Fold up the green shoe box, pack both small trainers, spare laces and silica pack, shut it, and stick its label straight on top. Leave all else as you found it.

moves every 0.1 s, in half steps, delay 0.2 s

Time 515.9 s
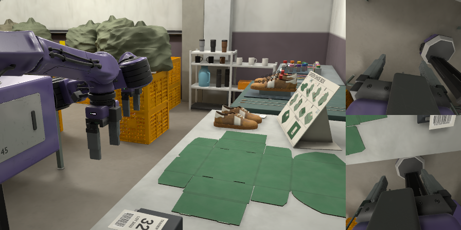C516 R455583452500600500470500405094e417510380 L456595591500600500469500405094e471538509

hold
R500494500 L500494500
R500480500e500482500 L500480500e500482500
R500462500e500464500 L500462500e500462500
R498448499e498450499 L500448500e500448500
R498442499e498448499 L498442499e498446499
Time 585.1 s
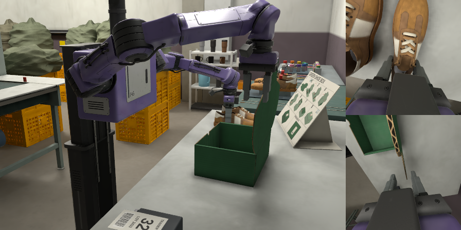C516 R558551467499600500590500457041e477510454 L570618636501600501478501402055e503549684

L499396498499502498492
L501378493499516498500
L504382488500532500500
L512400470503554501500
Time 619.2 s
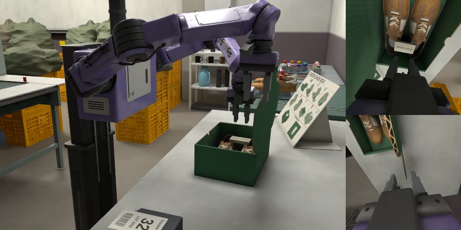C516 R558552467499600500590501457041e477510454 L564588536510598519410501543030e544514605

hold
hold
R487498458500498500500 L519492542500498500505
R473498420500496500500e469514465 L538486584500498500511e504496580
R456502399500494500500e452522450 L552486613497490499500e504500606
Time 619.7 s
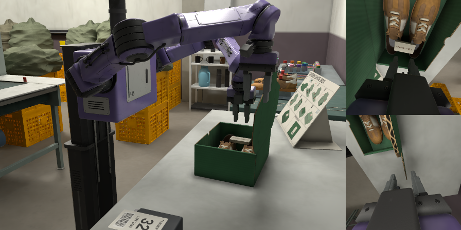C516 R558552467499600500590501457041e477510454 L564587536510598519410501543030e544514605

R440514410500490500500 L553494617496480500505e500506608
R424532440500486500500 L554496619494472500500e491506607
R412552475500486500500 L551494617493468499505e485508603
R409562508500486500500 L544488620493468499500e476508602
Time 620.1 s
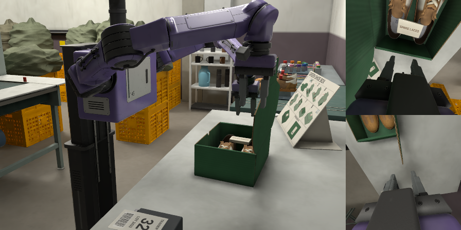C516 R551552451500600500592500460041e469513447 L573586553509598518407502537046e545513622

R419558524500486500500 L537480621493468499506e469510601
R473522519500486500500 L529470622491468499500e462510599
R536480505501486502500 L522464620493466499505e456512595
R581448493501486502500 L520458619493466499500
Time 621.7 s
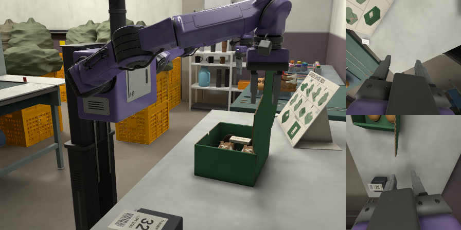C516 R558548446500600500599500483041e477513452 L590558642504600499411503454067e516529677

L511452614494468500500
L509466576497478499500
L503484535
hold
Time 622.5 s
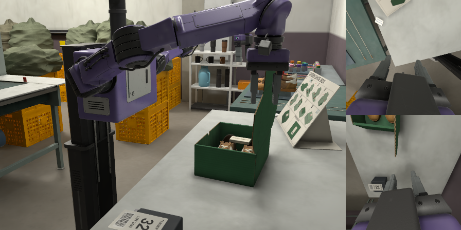C516 R558548446500600500599500483041e477513452 L592548668506600495426501433067e514530679

L503498501
hold
hold
hold
B500500499
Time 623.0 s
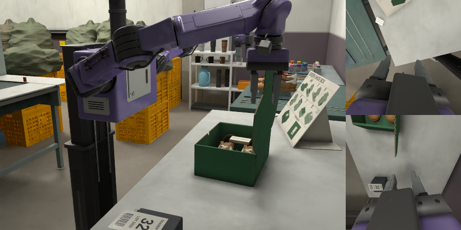C516 R558548446500600500599500483041e477513452 L593548669506600495426501433067e514529679

B503500493
B507500483
B513500470
R501504493 L504500494 B518499459
B522499448
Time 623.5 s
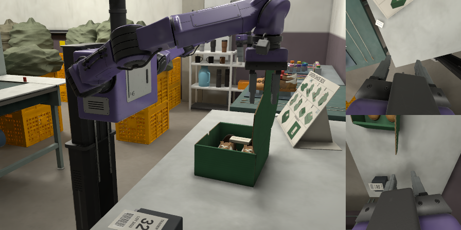C516 R556547444500600500598500481041e475513451 L596548665506600495424501435067e518529676

R499502494 L504500494 B526499440
L500498496 B529498434
B532498427
R498502497 L499500496 B533498424
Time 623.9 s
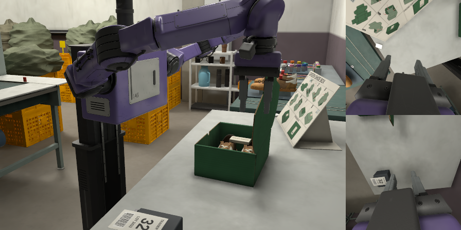C516 R543548420500600500593500464041e462513440 L620548631505600494414501448067e549529653

L499500496500502500500 B534498423
B533497422
B532497425
B531498431
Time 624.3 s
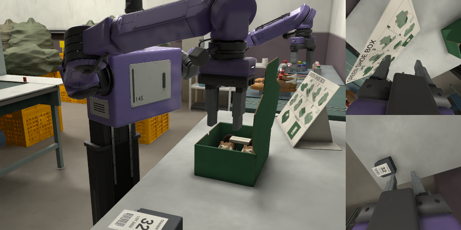C516 R523548396500600500584500446041e450513433 L641548587503600493406501467067e572529627

R499498502 B528498438
B524498444
R501498503 B520499453
L498496503 B516499465
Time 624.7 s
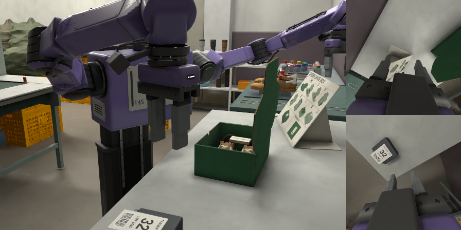C516 R496548375500600500571500429041e433513428 L653548537501600493401501488067e594529591

L499498506 B511499475
R503498504 L501498507500498500500 B506499487
R504496504 L501500507 B499499497
B489499500
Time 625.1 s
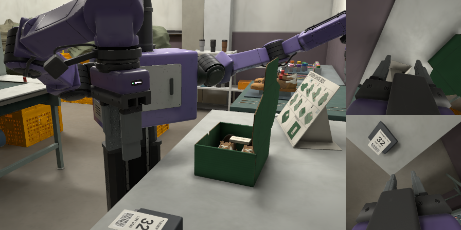C516 R480548367500600500562500422041e423513426 L654548509501600493400501500067e603529570

B479499499
B469500497
B459500495
L496496504 B451500495
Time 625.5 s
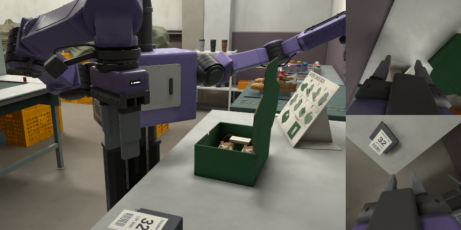C516 R480548370500600500562500422041e423513430 L653548514500600493400500499067e601529574

B445500497
B439500498
B435500498
B433500498
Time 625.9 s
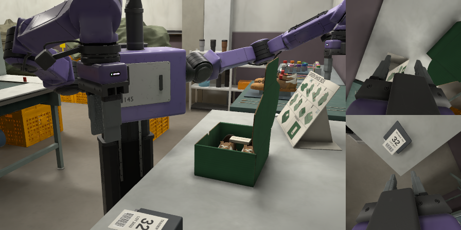C516 R469548389500600500562500421041e413513448 L644548531501600493400501500067e592529591

B432500498
B433500498
B436500498
B440500499
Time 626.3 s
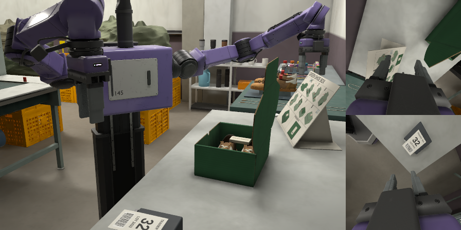C516 R456548415500600500562500421041e400513474 L631548557501600493400501500067e579529617

B445500499
B453501499
B462501499
B471501500
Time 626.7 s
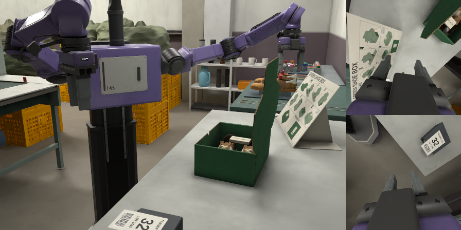C516 R444548439500600500562500421041e388513497 L619548581501600493400501500067e568529640

B481500501
B491500502
B502500508
B512501520
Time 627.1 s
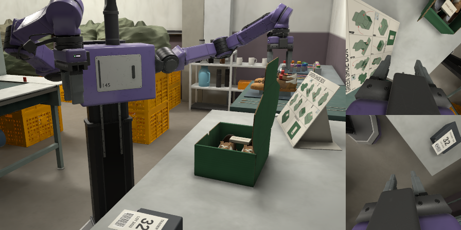C516 R437547451500600500561500421041e382513510 L613547592501600492400501500067e562529651

R504504496 L502502496 B521501536
L504504500 B528502550
R509502500501498503500 B534502561
L505502503 B539503568
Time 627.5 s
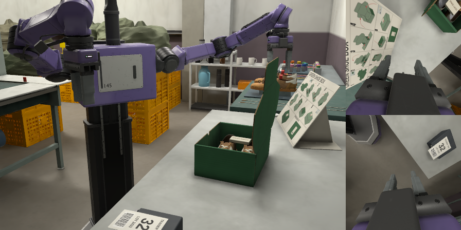C516 R448548447501600500565500424041e390513504 L616547598501600493400501495067e562529655

B541503570
R501500498500500500500 L502500501 B541503569
R500500500 B539503564
B535502557
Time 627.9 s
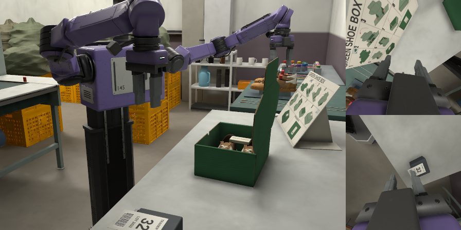C516 R491548441499600500580501440041e423513484 L625548622502600493403501475067e561529667

R497498503 L499500501 B528502546
L497498500 B519501533
B510501518
R492496499 L493494498
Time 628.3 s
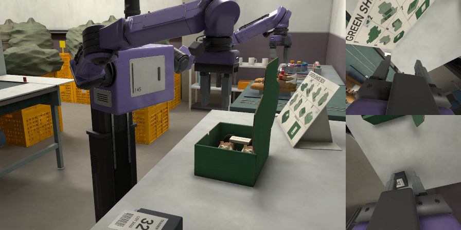C516 R533548441499600500590501456041e458513471 L631548645503600494410500457067e558529677

R490496497 L495496496
hold
hold
L503502500
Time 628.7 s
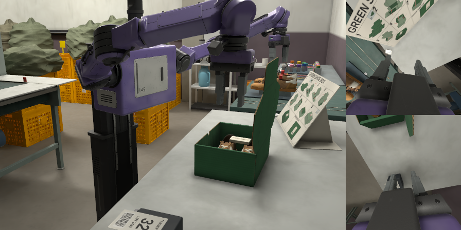C516 R536548442500600500590500457041e460513471 L630548646504600494410501456067e558529677

hold
R498500501
hold
hold
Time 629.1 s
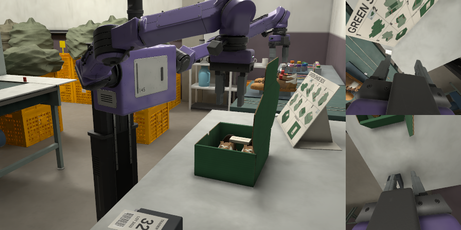C516 R536548442500600500590500457041e460513471 L631548646504600494410500456067e558529677

hold
R507502545 L505542514 B500500500
R513504589 L509584528
R516504619 L513612540
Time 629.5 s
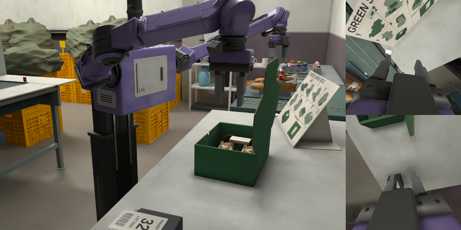C516 R536548442500600500590500457041e460513471 L630548646504600494410501456067e558529677

R525502620e499484508 L514616545
R547506600e533494520 L515614542
R571512569 L515614539
R591516523 L517610538
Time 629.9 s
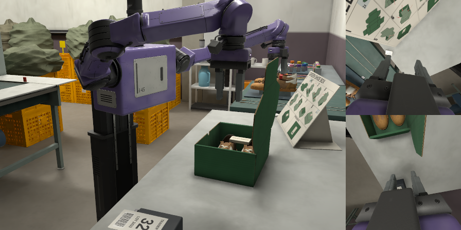C516 R539549460500600500590500457041e457510471 L633565653503600494410500456067e556539681

R599514487 L517610542
R571510478 L519602551
R535506486 L522598564
L525586574500500500500
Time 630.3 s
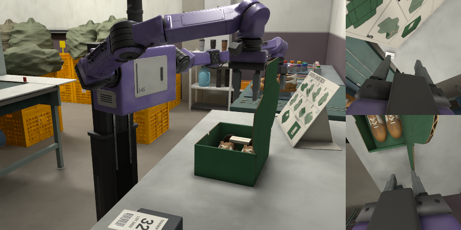C516 R554551467499600500590501457041e473512480 L635587660503600494410500456067e553546683

L524574580
L521544560
L513520530
hold
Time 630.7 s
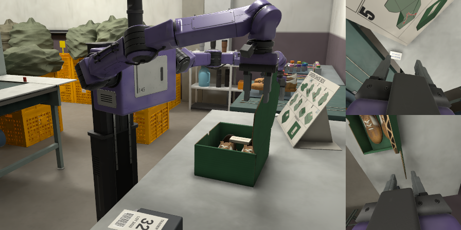C516 R558552466499600500590501457041e478514484 L640604673502600493410499456067e555544682

hold
hold
hold
L505538506500502500507
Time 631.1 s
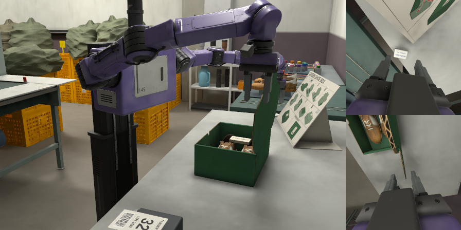C516 R558552466500600500590500457041e478514484 L641607677503600494410500456067e556542680

L509576511500504500500
L507592512e533486467
L504582505502502499500
L501556502
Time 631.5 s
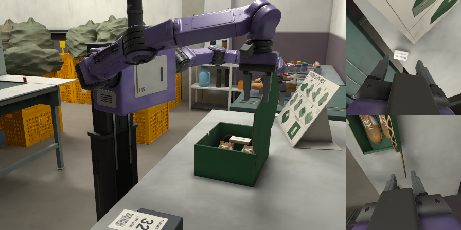C516 R558552466500600500590500457041e478514484 L642613678503600493410500457074e559540678

L500530500
L500510500
L500504500
hold
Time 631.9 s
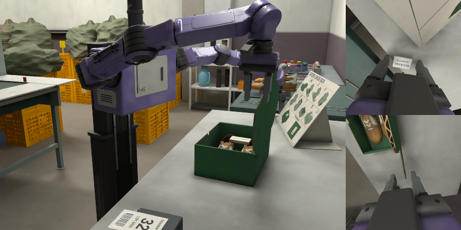C516 R558552466500600500590500457041e478514483 L642625679503600494409500458074e563540673

hold
L499500498
L499500498500500500471
hold
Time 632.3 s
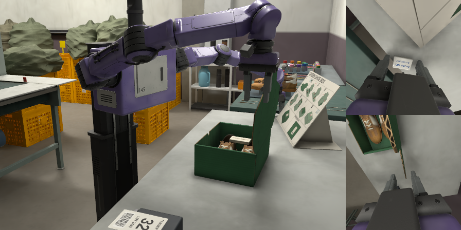C516 R558552466500600500590500457041e478514484 L643625679503600494409500458074e563540673

hold
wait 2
L500500500500500500495
L500494500
L500484500
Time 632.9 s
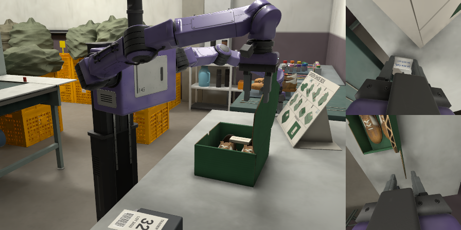C516 R558552466500600500590500457041e478514484 L642625678503600494409500458049e563540673

L500456500
L498422501
L497420500
L497450500
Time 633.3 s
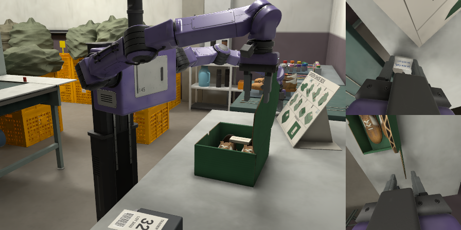C516 R558552465500600500590500457041e478514484 L643620679503600494409500458049e562539674

hold
hold
hold
L500498500
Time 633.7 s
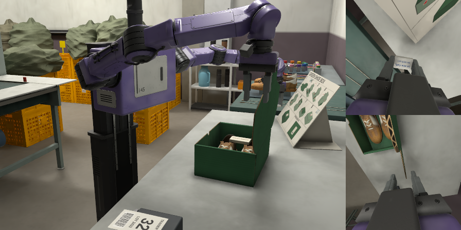C516 R558552466500600500590500457041e478514484 L642611678503600494409500458049e558540678

L499474498
L496430495
L486408475
L470414445
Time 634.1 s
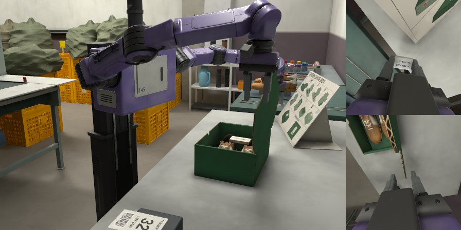C516 R558552466500600500590500457041e478514484 L642609678503600494409500458049e558540678

L455440416501498502500
L446464400501494502500
L442482393498488501500
L440492390498484501500
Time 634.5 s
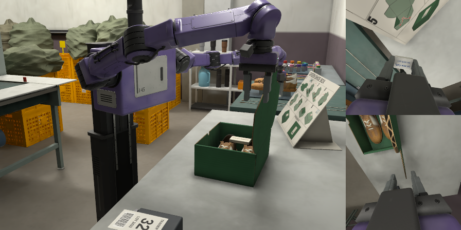C516 R558552466500600500590500457041e478514484 L637595668504600494410501457049e553547683

L439494388498482501500
L439496388498480501500
L438496387498480501500
L438496387498480501500
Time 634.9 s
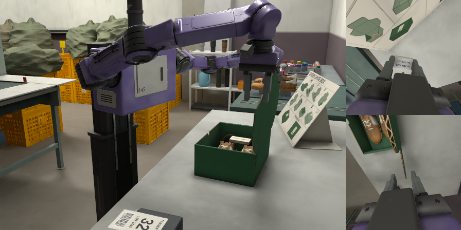C516 R558552466500600500590500457041e478514484 L626593647505600495415501448049e549553685

L438496387498482501500
L439496388498482501500
L439498388497482502500
L438496387497480502500
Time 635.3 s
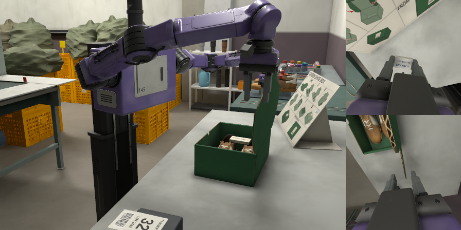C516 R558552466500600500590500457041e478514484 L615592627506600496422502438049e550551685

L436496388500480503500
L436496388500480503500
L439496388498482501500
L439498388498482501500
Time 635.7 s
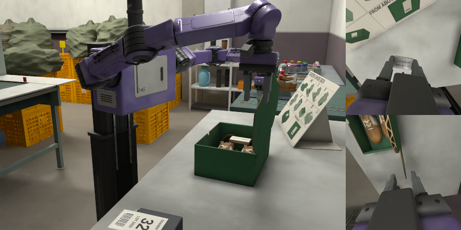C516 R558552466500600500590500457041e478514484 L604591606506600496431501428049e556541681

L437498389498482501500
L436498388498480501500
L436496388498480501500
L438496387498480501500
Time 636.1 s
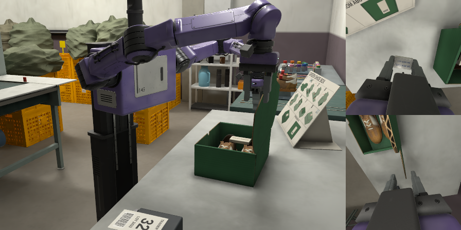C516 R558552466500600500590500457041e478514484 L593590586506600497440501420049e564526669

L438496387498482501500e520444391
L438498387498482501500
L437498389498484501500
L437498389498486501500e498468386
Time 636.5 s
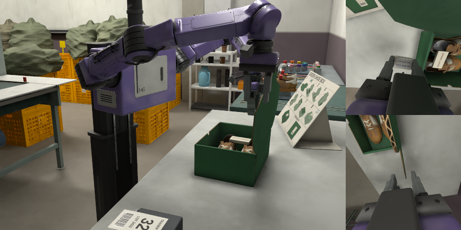C516 R558552465500600500590500457041e478514484 L582589565507600498450502413049e569512649

L438496387497490500500e493478386
L438496387e488486386
L447514409
L468546449
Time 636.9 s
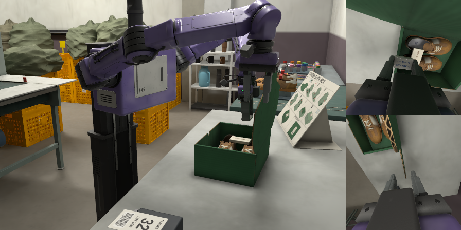C516 R558552465500600500590500457041e478514484 L571588544507600498458501409049e569506627

L487574483
L498586497e516540478
L500572500
L500546500
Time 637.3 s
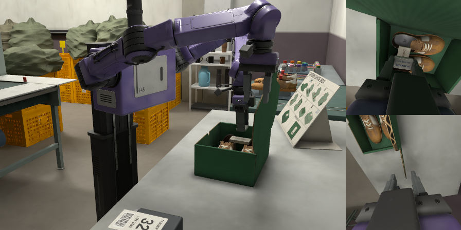C516 R558552465500600500590500457041e478514483 L566597535507600498458501409049e568507613

L497520500
L498508501
L498504501500500500515
hold
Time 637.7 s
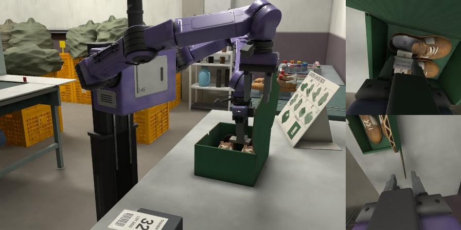C516 R558552465500600500590500457041e478514484 L566605535507600497458501409049e570512611

hold
hold
L497480500
L498446501
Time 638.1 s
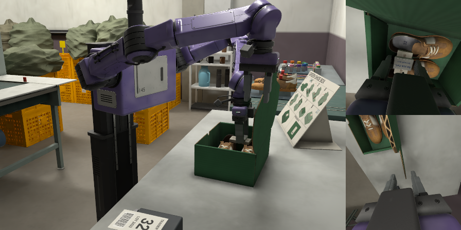C516 R558552465500600500590500457041e478514484 L566606535507600497458501409064e570512610

L505414509e491466535
L514400527501504502497
L523400543501520502500
L528410549502542503495
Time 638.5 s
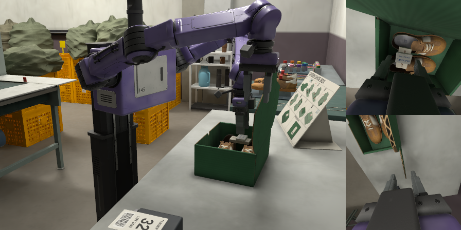C516 R558552465500600500590500457041e478514484 L566595536507600497458500409064e568508613

L531420550504562502490e507504571
L532428548504572502500e509514567
L534430547506574501494e506516561
L535430549506574501500e503514556
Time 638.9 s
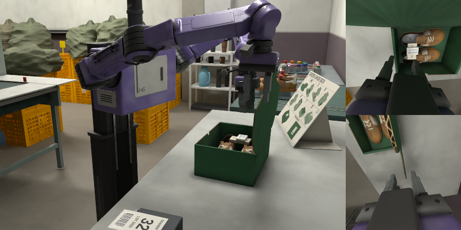C516 R558552466500600500590500457041e478514484 L572578545505600496434501425051e568505627

L534428550506576501496e500512548
L534430550504576502500e499510544
L535430546504576502500e499510534
L545434541506574501500e500508526
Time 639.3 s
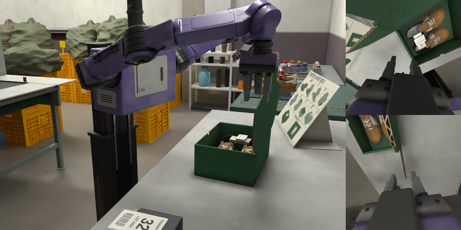C516 R558552465500600500590500457041e478514484 L578565554503600497406501465041e569507638

L556444530506574501500e503510508
L568458513506576501500e509510485
L581478490504566502500e515514461
L594496468503550500500e517516437
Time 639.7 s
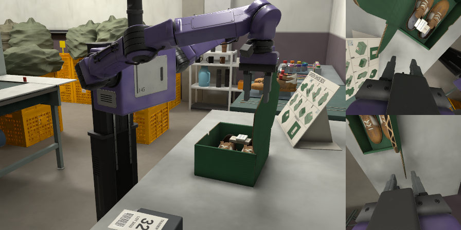C516 R558551466500600500590500457041e478514484 L587553561501600499401501512041e569509643

L580506463502530499500
L547506476502514499500
L515502491
L500500500499500498500
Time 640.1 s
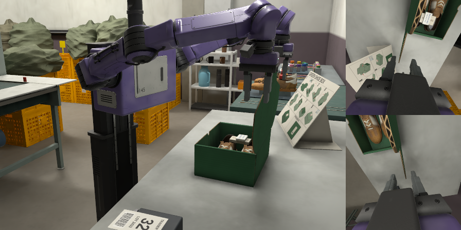C516 R558552465500600500590500457041e478514484 L602552556499600501409499541041e572512634

hold
hold
R503500498 L503500498 B499500500
R508500494 L508500494 B496500500
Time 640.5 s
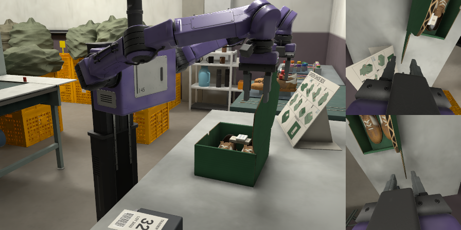C516 R558551466500600500590500457041e478514484 L603552556500600500409500542041e572512632

R511500491 L513498490 B493500500
R514498489 L514498489 B490500500
R517498487 L516498485 B489500500
R517500487 L517500487 B489500500
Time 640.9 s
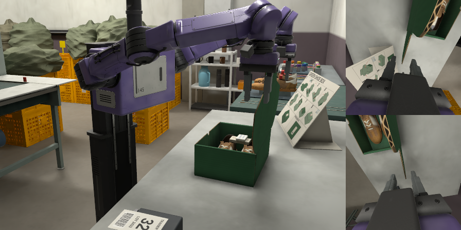C516 R558552465500600500590501457041e479515486 L603552555500600500409500542041e571512631

R514500489 L514500489 B492500500
hold
hold
hold
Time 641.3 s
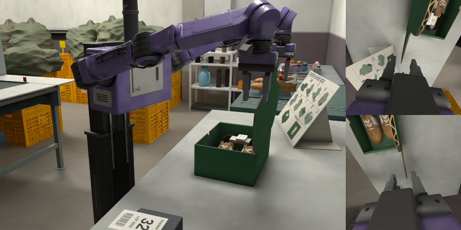C516 R558551466500600500590500457041e483518496 L602552556500600500409500542041e567512630

L500500497
hold
hold
hold
